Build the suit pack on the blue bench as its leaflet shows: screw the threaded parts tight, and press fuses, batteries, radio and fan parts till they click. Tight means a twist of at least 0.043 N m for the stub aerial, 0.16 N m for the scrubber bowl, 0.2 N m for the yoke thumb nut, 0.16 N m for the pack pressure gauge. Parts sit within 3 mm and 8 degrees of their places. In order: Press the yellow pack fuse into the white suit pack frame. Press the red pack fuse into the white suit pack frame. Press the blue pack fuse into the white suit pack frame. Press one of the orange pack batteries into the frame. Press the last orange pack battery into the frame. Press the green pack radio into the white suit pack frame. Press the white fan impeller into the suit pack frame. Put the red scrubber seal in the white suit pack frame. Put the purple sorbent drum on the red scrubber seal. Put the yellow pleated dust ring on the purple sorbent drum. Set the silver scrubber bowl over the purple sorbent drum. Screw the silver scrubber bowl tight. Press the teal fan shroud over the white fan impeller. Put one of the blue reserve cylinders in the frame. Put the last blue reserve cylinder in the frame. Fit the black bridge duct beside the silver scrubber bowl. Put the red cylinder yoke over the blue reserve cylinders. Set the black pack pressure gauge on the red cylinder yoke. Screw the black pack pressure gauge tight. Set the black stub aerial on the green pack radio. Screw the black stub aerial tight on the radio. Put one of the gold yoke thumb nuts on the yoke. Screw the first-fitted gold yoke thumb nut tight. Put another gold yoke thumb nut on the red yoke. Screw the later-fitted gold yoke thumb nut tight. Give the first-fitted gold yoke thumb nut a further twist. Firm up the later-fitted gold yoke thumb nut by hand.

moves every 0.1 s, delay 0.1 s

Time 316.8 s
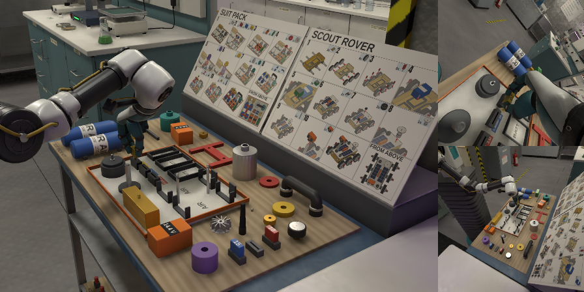C524 R448621511505600507435498576018t515531624i523560624m505568625r490543556l478542551e407578437

R498493499
R498493500499499500500
R498495500498498499500
R498498500499498499500
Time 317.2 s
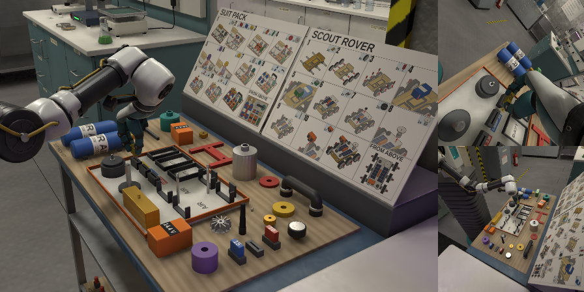C524 R447620511505600505434499575018t515531624i523560625m506568625r490543556l478542551e407577438

R498500500
R499504500
R499507500
R499504500
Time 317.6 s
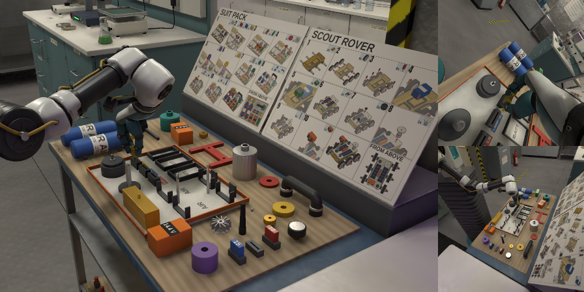C524 R447621511505600506433499575018t515531624i523560625m506567625r490543556l478542551e407577438

R498503499
hold
hold
R498497499
R498493499
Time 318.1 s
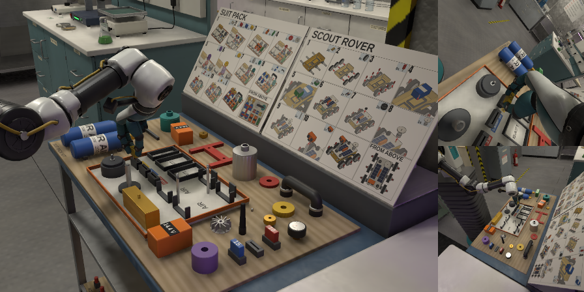C524 R447621511505600506433499575018t515531624i523560625m506567624r490543556l478542551e407577438

R499493500
R499495501500500499500
R499498500
R498500500500500499500
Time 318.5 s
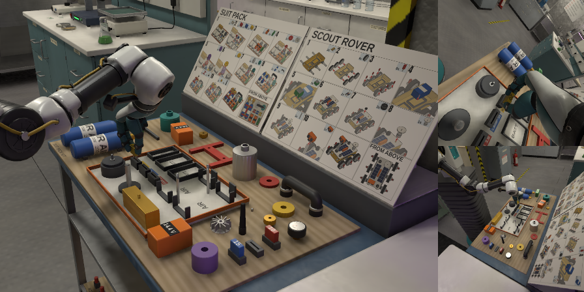C524 R447620511506600505433500575018t515531624i523560625m506567624r490543556l478542551e407577438

R499504500
R499506500
R499504499
hold
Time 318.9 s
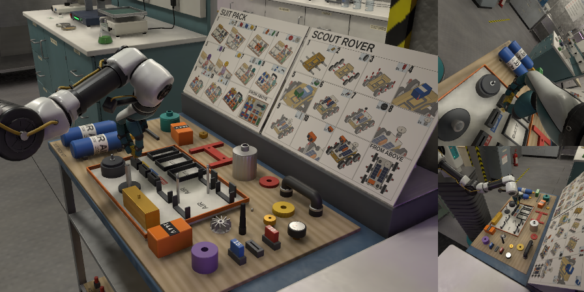C524 R447621512506600505433500575018t515530624i523560625m506567624r490543556l478542551e407577438

hold
hold
R499497500
R498493499
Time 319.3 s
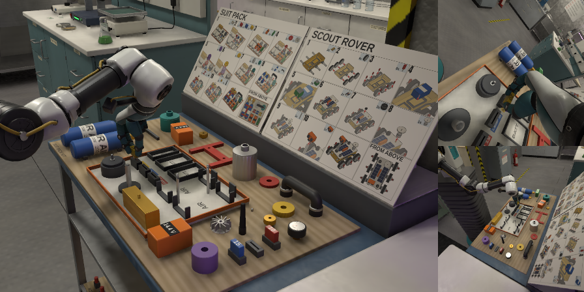C524 R447621511506600506433500575018t515530624i523560625m506567624r490543556l478542551e407577438

R498493500500500499500
R497496499499500499500
R497498499499500499500
R498500500
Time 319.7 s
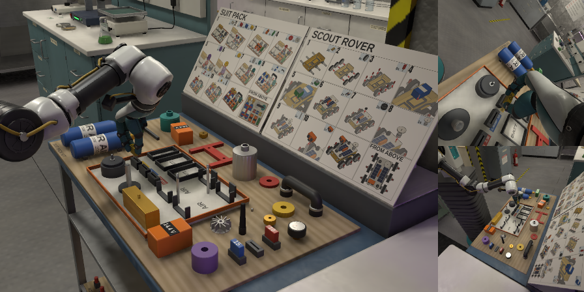C524 R447620511507600505433501575018t515530624i523560625m506567624r490543556l478542551e406578438

R498504500
R499506500
R499504500
R498503499
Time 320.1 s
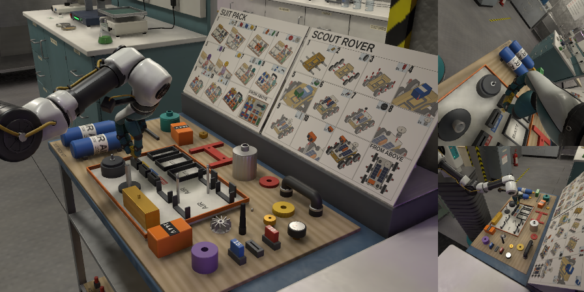C524 R447621511508600505433502575018t515530624i523560625m506567624r490543556l478542551e406578438

hold
hold
R498497499
R498493499
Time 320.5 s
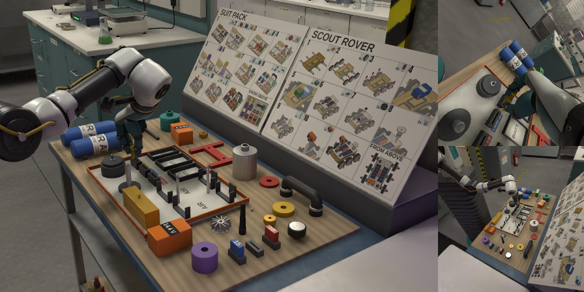C524 R447621511508600505434501575018t515530624i523559625m506567624r490543556l478542551e406578438

R500493500
R501495501499499501500
R500498500t499526490m500480491
R500500500
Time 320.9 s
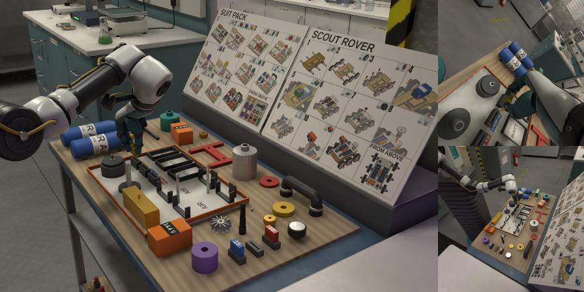C524 R447620511507600504433502574018t515530624i523560625m506567624r490543556l478542551e407577439

R499504499
R499506500t498518494i500501500m499483493
R498504499t498517495i500502500
R498503499t499519494i500501500
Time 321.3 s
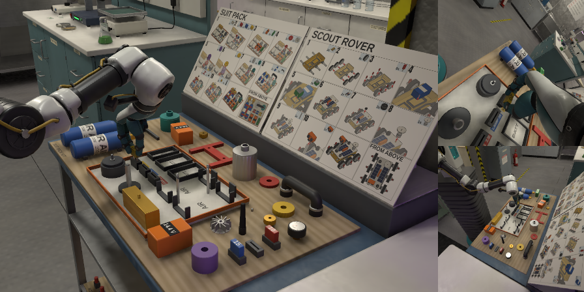C524 R448621512507600504433501574018t514530624i523560624m507568624r490543556l478542551e407577439

Rt500522493i500500499m499481493
Rt500525490i500498499m499481492
R498502499t501526490m499480492
R498497499
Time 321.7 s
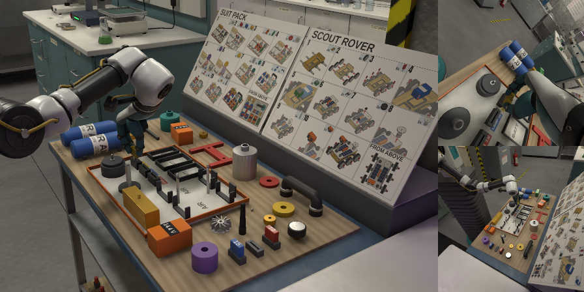C524 R448622511507600504433501574018t514530624i524559624m506567624r490543556l478542551e407577439

R498493499
R498493499500501501500
R497495499500501502500m500478491
R498499499
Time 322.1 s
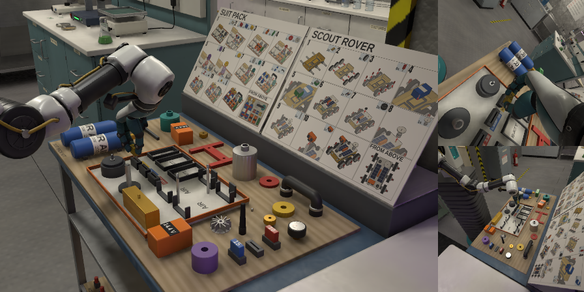C524 R447620511506600504433501574018t515531623i524560624m505568625r490543556l478542551e407577439

R498501500
R499503500
R498506500
R499504500
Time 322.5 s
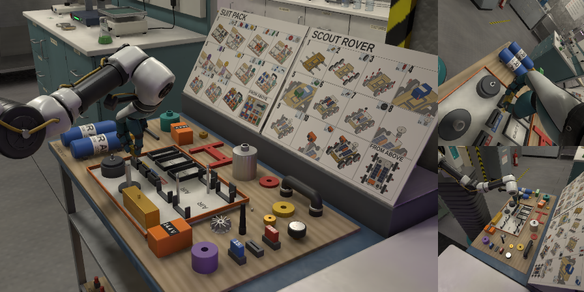C524 R447621511504600504433500575018t515531623i524560624m506568625r490543556l478542551e407577439

R498503499
hold
hold
R498497499
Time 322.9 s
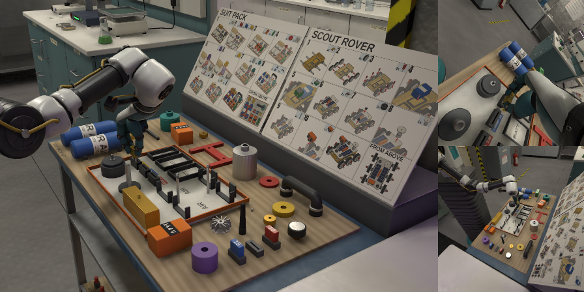C524 R447621511505600504433500575017t515531624i524559624m506568625r490543556l478542551e407576439

R498493499
R499493501500500498500
R499496501501500497500
hold
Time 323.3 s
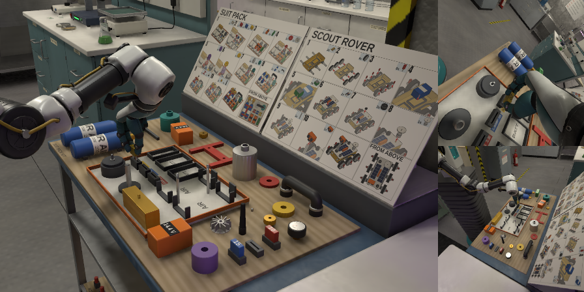C524 R447620511505600504433501575018t515531624i524560624m506568625r490543556l478542551e407577439

R499500500500500499500m500478489
R499503501
R499506500
R498505500
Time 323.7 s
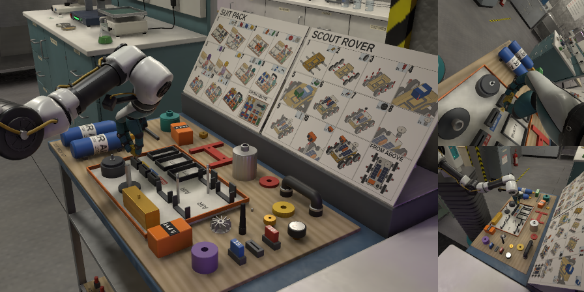C524 R447621512507600504433502575018t515531624i524559624m507568625r490543556l478542551e406577439

R498503499i499499500m498480491
hold
hold
R499497499i499500500m499478490
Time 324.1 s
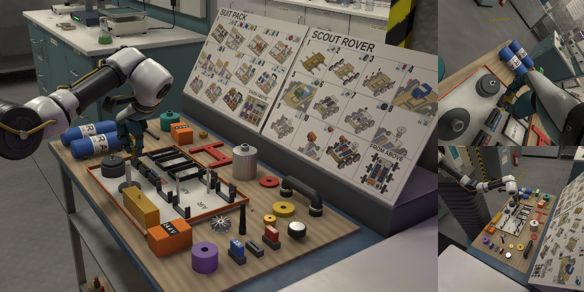C524 R447621512507600505433501575018t515531624i524559624m507568624r490543556l478542551e406577439

R499493499
R498493500501501501500t500522492i500501500m499480491
R497495500502502501500t499517495i500503501m498483494
R497498499502502501500m498483493
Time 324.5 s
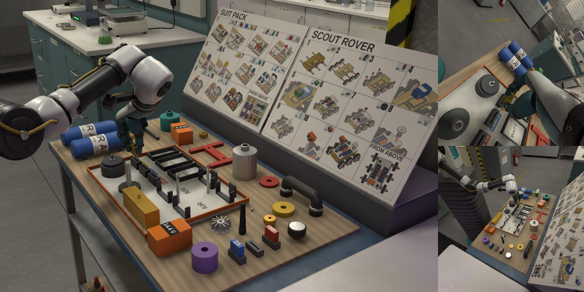C524 R447620512506600505434500575018t515531624i524560624m507568625r490543556l478542551e406578438

R498500500m499482493
R499504500i500501500m500482492
R499507500
hold
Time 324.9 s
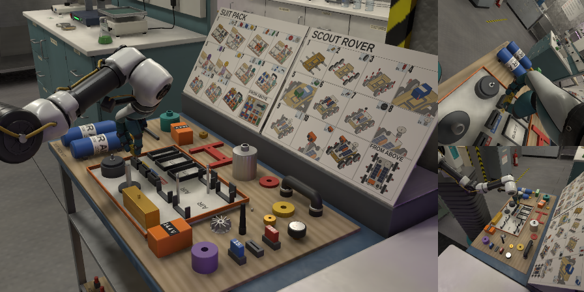C524 R447621512506600507435499576019t515530624i524561624m506568625r490543556l478542551e406578438

Rt499519493m499482492
Rt500522492i500499500m499480491
Rt500524491i499498500m499479491
Rt500525490i499497499
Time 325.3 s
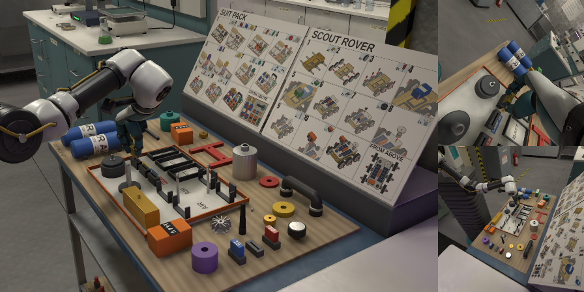C524 R447621512506600507435498576019t515531624i524561624m505568625r490543556l478542551e406578438

R498497499
R498493499499500500500m501478490
R500493499
R500495498500499500500
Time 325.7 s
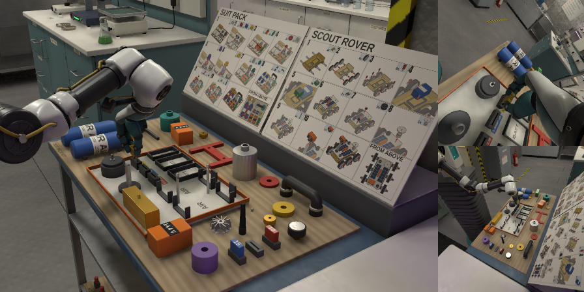C524 R447621512506600506435499576017t515532623i523560624m505568625r490543556l478542551e406578438

R500498498i500499500m499479491
R499500499t498517494i500503501m499482493
R499504500t498516495
R499506500i500502501m499481492
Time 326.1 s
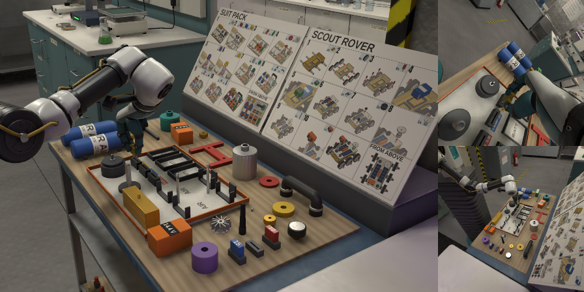C524 R448620511505600506434499575018t515531624i524560624m506568625r490543556l478542551e407578437

R498504500
R498503499499500500500t499520493i500499500m500481492
Rt500523492i499497499m500480491
Rt500525490i499495498m500479490
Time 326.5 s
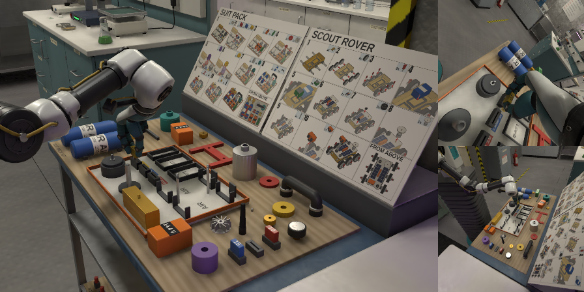C524 R448622511506600506434499575019t515530624i524561625m505568625r490543556l478542551e407578438

R498502499i499496499
R498498499i500497499
R498494499500499500500m499479491
R498494501501498499500
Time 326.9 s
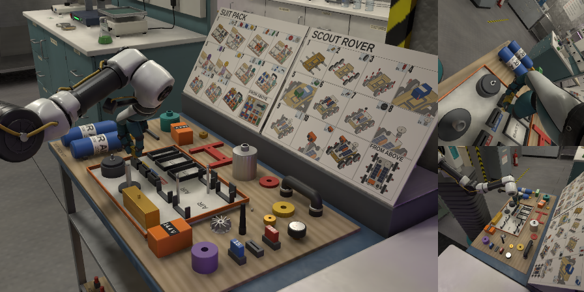C524 R448621511506600506434499575018t515531624i524560625m507567624r490543556l478542551e407578438

R498495503502497499500
hold
R499498501500499500500
R499499500
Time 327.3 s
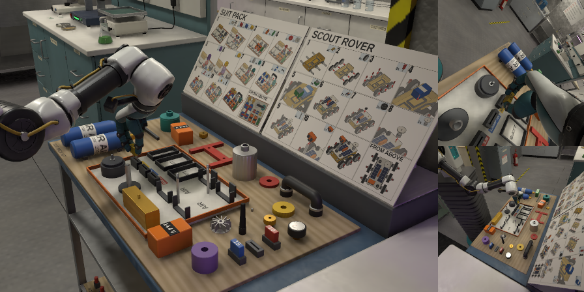C524 R447620512506600508432498573018t515531624i524560624m506568625r490543556l478542551e407577438

hold
hold
R499499499500499500500
R500499500
R501499500500499500500
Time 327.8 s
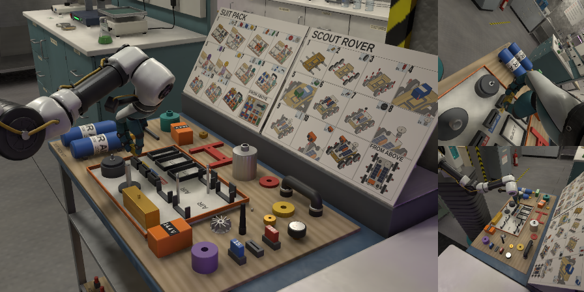C524 R447621512506600507431499573018t515531624i524560624m506568625r490543556l478542551e407577438

R500501500
R499503500
R498504500
R498502500
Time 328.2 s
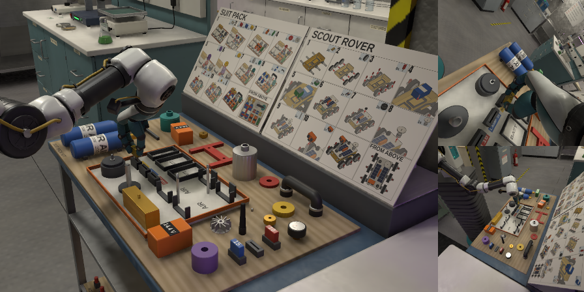C524 R448622512505600507431498572018t515531624i524560624m506568625r490543556l478542551e408576439

hold
hold
R498503499
R498505499
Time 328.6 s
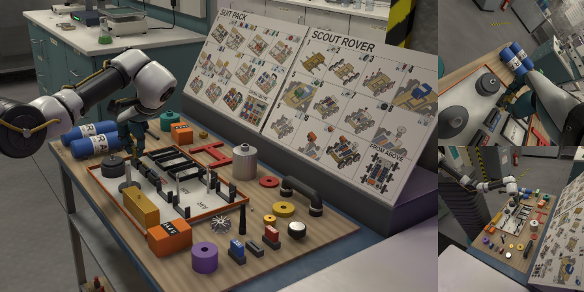C524 R448622512506600508431498572018t516531623i524560624m506568625r490543556l478542551e408576439

hold
hold
hold
R498505499
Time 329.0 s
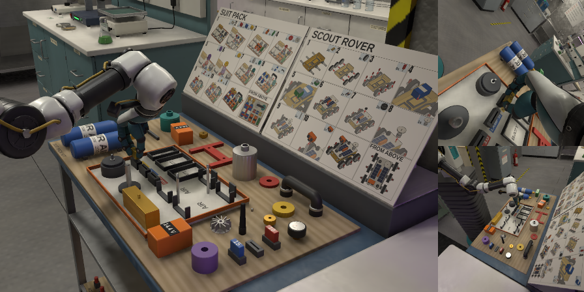C524 R448623512506600508431498572018t516531623i524560624m506568625r490543556l478542551e408576439

R498508499
R498511499
R498512499
R498511499
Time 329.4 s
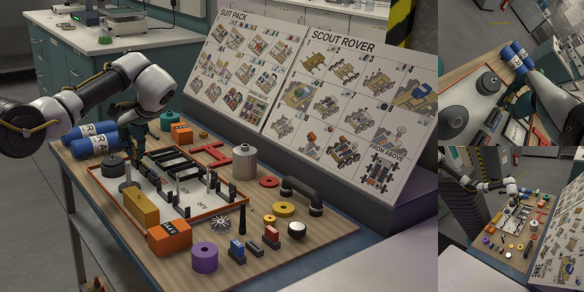C524 R448624512506599508431498572017t516531623i524560624m506568625r490543556l478542551e408576439

R498508499
hold
R498508499499500500500t498524492i499499500m500480492
hold
R498507499
R498503499
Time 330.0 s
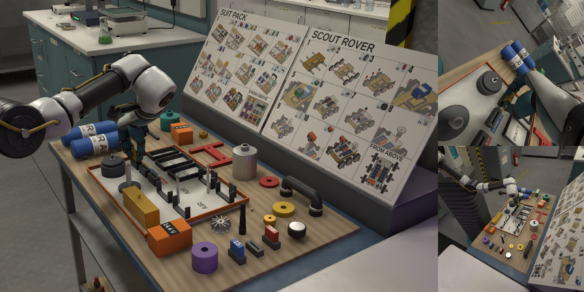C524 R448625512506599508431498572018t516531624i524560624m507568624r490543556l478542551e408576439

R498499499
R498497499
R498495499t498524490i499498499m498478490
R498494499
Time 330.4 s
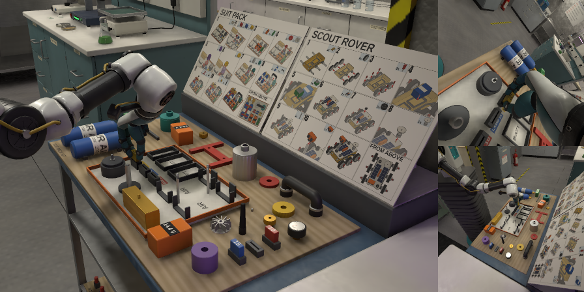C524 R448624512506600507431499572018t516531624i524560625m506568625r490543556l478542551e408577439

hold
hold
hold
Rt499512497i500499500m501488496
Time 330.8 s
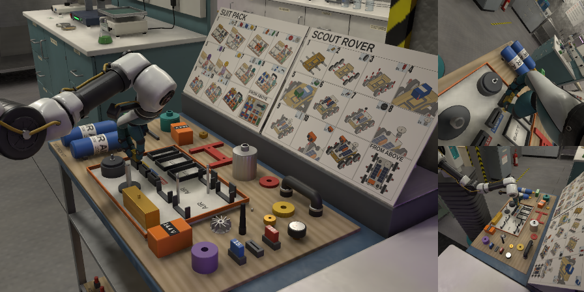C524 R448624512506600507431499572017t515532624i523560624m503568625r490543556l478542551e407577438

Rt500499500i500501500m500499500
Rt500498500i500502500m500502500
Rt500496499i500504500m500504499
Rt500493500i500509501m500506500r500499502l500499501
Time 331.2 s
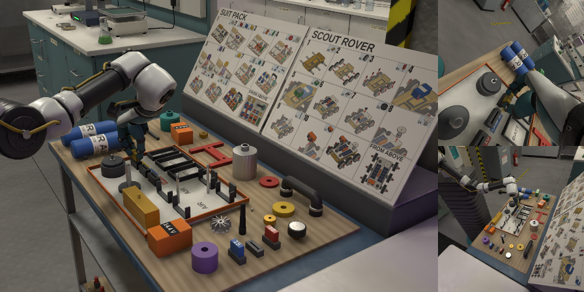C524 R448623512506600508431499572023t515529624i523562624m503571625r490543556l478542551e408577439

Rt500493500i500511501m502505500r500497503l501497503
Ri500509501m502500500r500498506l501498505
Ri500503501m502497500r500499504
R498497500r500500503l500500502
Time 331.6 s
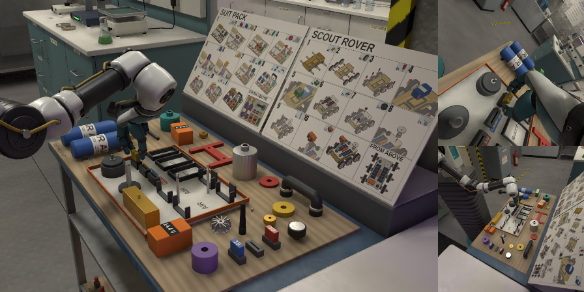C524 R448623512506600508431499572036t515522624i523572625m505574625r490540561l479539555e408577439

R498494499t500500501r500500502l500500502
R499489499r500500502
R499483500r500500502l500500502
R499483500r500500502l500500502
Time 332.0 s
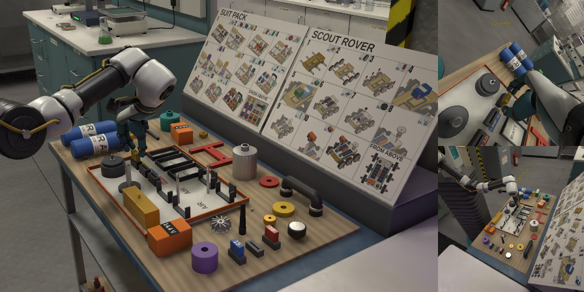C524 R448620512506600508431499572035t515522625i523572626m506572626r490540563l479539557e408577438

R498490500r500500502
Rl501500502
hold
hold
R507482491500507500500t500506500i501493500m500495500
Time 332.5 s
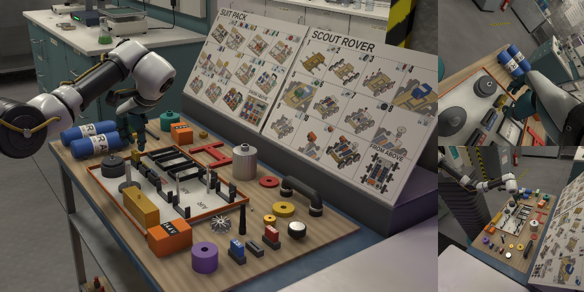C524 R448617512506600507431499572035t515522625i523572626m506572626r490540566l479539560e408576439

R517468482500515501500
R526475471500520501500m500495500
R533490464499523501500t501508498i499495499m500496499l500500499
R536498461499524501500t500501500i500500499m500498500l499500500
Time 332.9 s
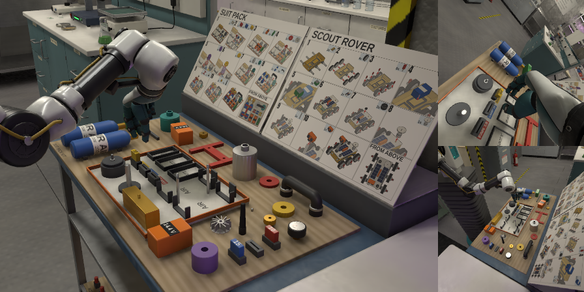C524 R456609503506600506449498586023t515528625i524565626m506567626r490540566l479539560e413580427

R537499461500524501500l499500500
R536499461500524501500i500502500l500500501
R536498461499525501500l501500500
R536498462499525501500
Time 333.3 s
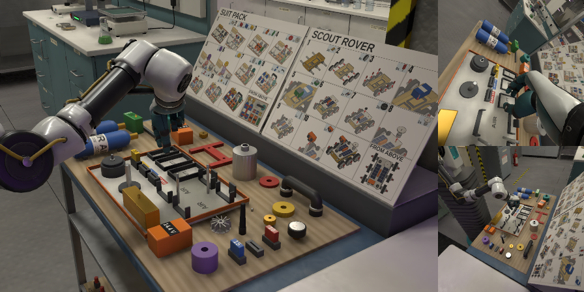C524 R471609488506600503478498598021t515529625i524565625m506565626r490540566l478539560e419580413

R535498462500524501500
R536499461500524501500
R536499461500524501500
R536498461500524501500
